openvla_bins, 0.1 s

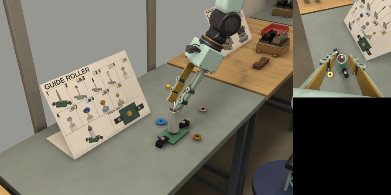R 113 12 1238, -48 82 31, -31 -49 82, 52. Camera 816, -1 -86 -52

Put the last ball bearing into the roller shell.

140 118 128 128 130 130 75
